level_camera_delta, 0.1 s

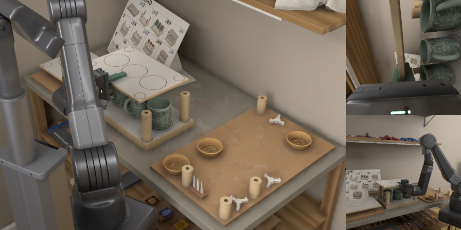R -167 950 1543, 74 2 67, -2 100 -1, 10. Base. Camera 1142, 0 58 81, 100 -1 0

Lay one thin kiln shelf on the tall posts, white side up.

R518516487502501497490 B500500500
